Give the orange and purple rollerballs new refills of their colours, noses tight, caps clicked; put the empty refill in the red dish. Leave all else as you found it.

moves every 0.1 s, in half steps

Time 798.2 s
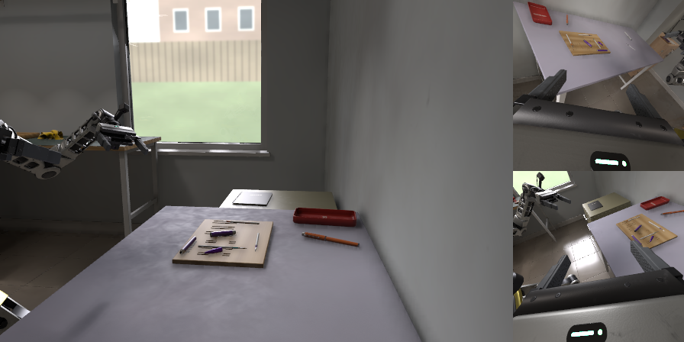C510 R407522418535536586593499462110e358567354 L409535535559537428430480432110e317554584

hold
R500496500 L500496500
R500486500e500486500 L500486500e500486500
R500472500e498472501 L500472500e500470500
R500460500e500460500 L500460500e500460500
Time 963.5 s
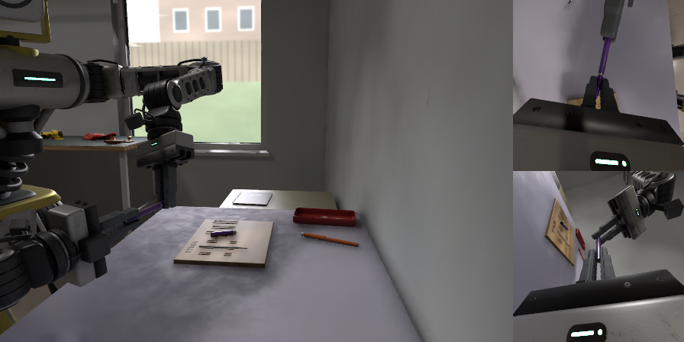C510 R455546405551490586497401491008e361560387 L464546420508591460420530552009e472483512

R500500500546492578500 L500498500
R500500500554490592500
R500500500554490592500e492496484 L499498498
R500502500555490593500
R500500500555490593500 L499500498
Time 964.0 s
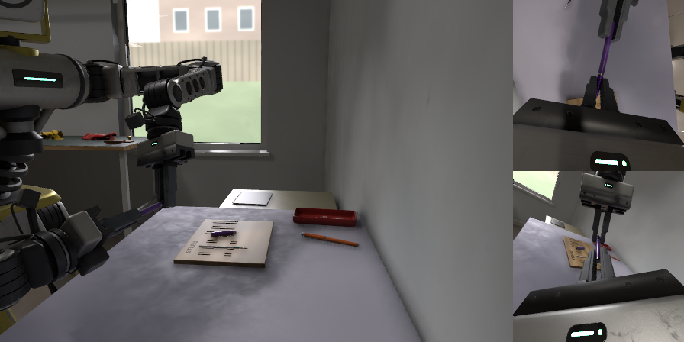C510 R455546405551490586567442454008e359559382 L464546420508592461419529551009e472483511

R500500500555490593500
R501500502555490593500
R501500502555490593500
R501500502555490593500e494490478
R501500502554490592500
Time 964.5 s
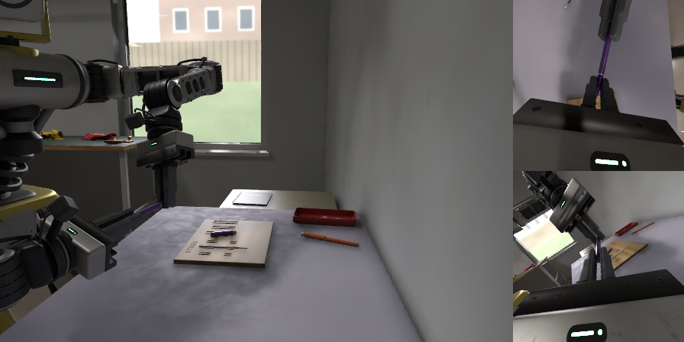C510 R455546405551490586581539456008e357556375 L464546420508592461419529551009e472483511

R501500502554490592500
R500500500555490593500
R500500500555490593500
R500500500555490593500
R501500502555490593500
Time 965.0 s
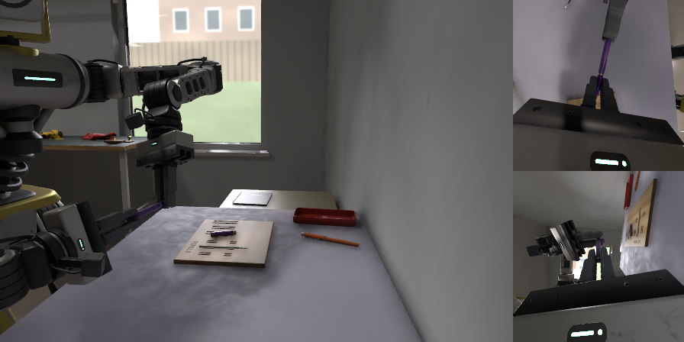C510 R454546405551490586518598501008e355552366 L464546420508592461419529551009e472483511

R503500501555490593500e499482470
R502500499554490592500
R500500500554490592500
R500500500555490593500
R501500502555490593500
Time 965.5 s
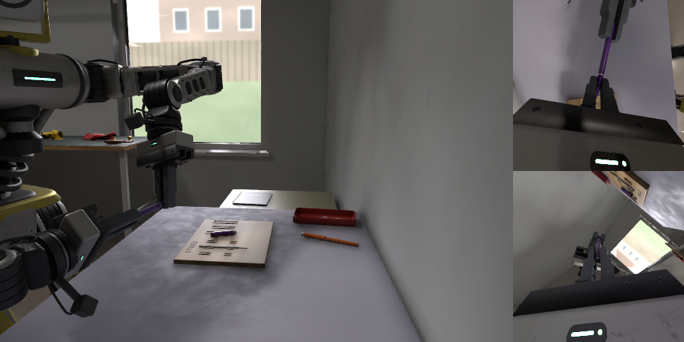C510 R454546405551490585438565545008e354546357 L464546420508592461419529551009e472483511

R503500501554488592500
R500500500554488592500
R500500500555490593500e507474472
R501500502555490593500 L499498503
R501500502555488593500
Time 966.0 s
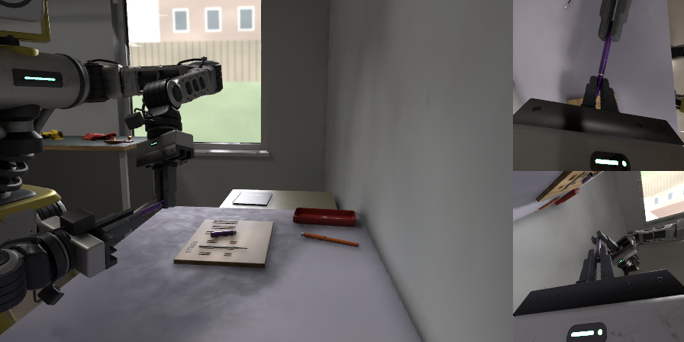C510 R454546405551490585417470546008e356538349 L464546420508592461419529551009e472483511

R502500499554490592500 L501500502
R501502497552490593500
R500500500555490593500e510476480 L502500504
R500500500555490593500
R499500498554490592500
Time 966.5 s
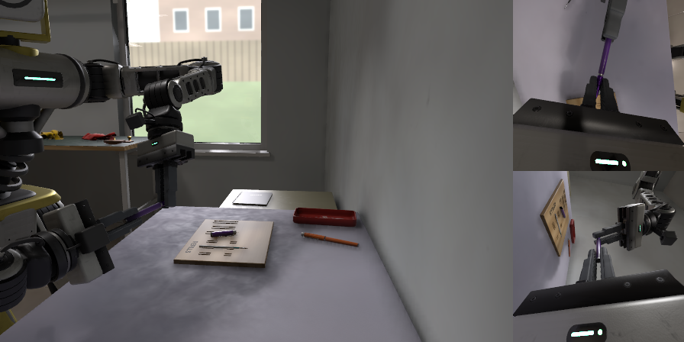C510 R455546406551490585474403504008e359531342 L464546420508591460419529551009e472483512

R501500497552490586500
R501502497532494554500
R501500497511498519500
R498500496
hold
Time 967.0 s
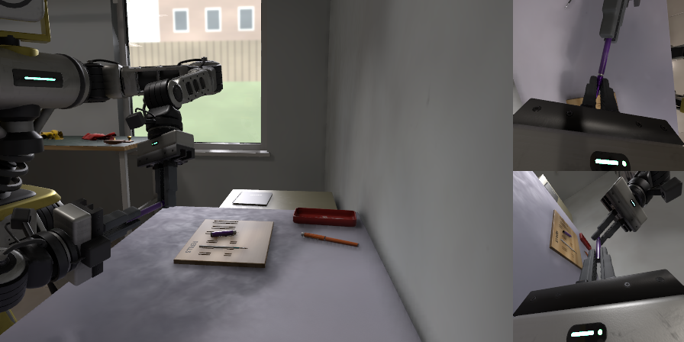C510 R455545406551490586516403479008e361527340 L464546420508591460419529551009e472483512

R499502498499500498511
hold
R499500498
hold
R500500500495502494500
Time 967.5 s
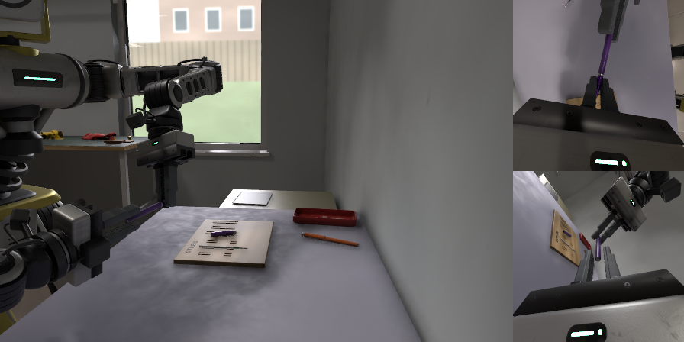C510 R455546405551490586515403480019e361527340 L464546420508592461419529551009e472483512

R500500500478504462500
R500500500456508426500 L499500498
R500500500447510410500
R499500503446510408500 L499500498
R501500502445510407500
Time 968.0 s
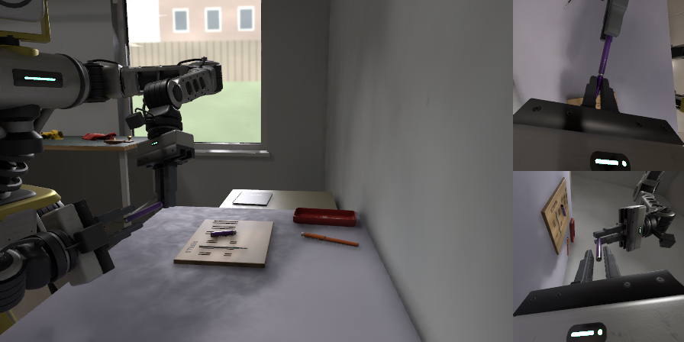C510 R455546405551490586455412517019e359532343 L464546420508592461419529551009e472483512

R500500500445512407500
R500500500445512407500
R500500500446510408500
R500500500446510408500
R500500500445510407500e489532534
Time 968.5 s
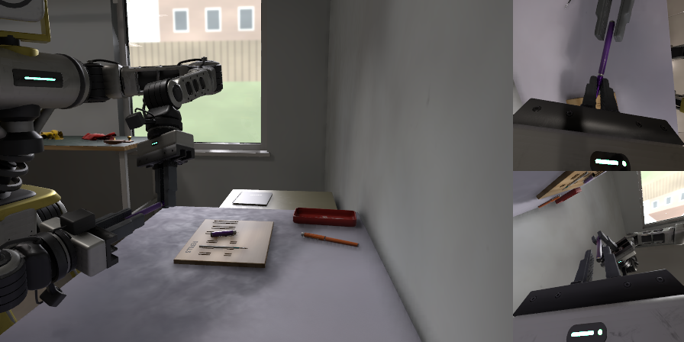C510 R455546405551490586414494550019e356539349 L464546420508592461419529551009e472483512

R500500500445512407500
R500500500446512408500
R500500500446510408500
R500500500445510407500
R500500500445512407500
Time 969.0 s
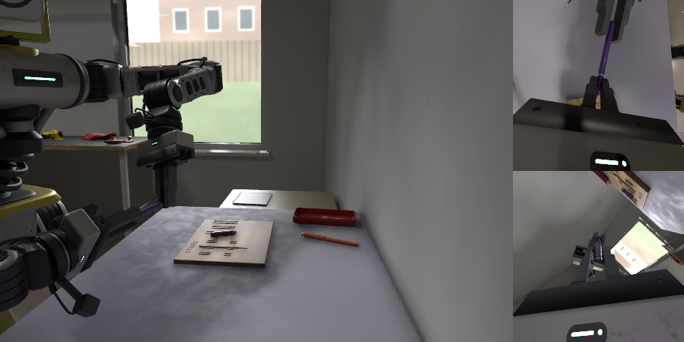C510 R455546405550490586455581536019e355546358 L464546420508592461419529551009e472483512

R501498502446512408500
R501500502446510408500e503526539
R500500500445510407500
R500500500445512407500
R500498500445512407500
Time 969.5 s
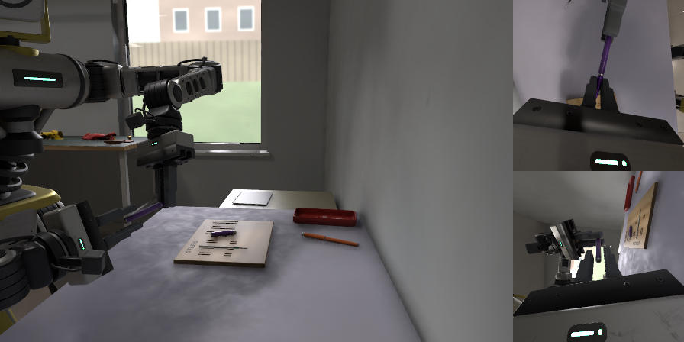C510 R455546405551490586538592488019e355553368 L464546420508592461419529551009e472483512

R500500500446510408500
R500500500446510408500
R500500500445512407500
R500500500445512407500
R500500500443510407500
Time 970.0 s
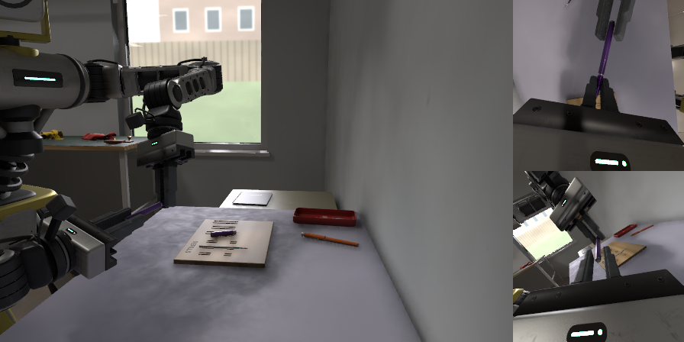C510 R455546405551490585586515451019e357556376 L464546420508592461419529551009e472483512

R500500500443510407500e513512532
R500500500445510407500
R501500502446510408500
R502500499446510408500
R500498500445510407500
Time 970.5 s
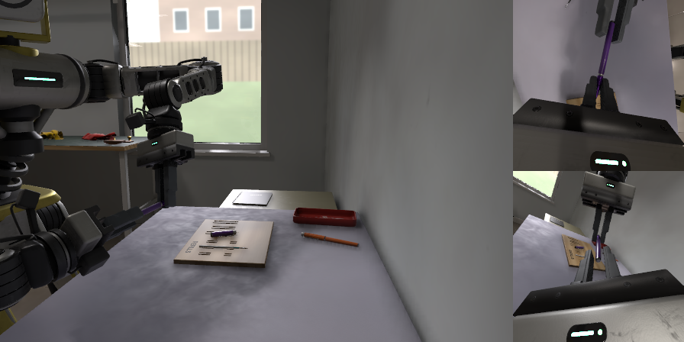C510 R455546405551490586553425460019e360559383 L464546420508592461419529551009e472483512

R500500500445512407500
R500500500448510414500
R500500500467506445500
hold
hold
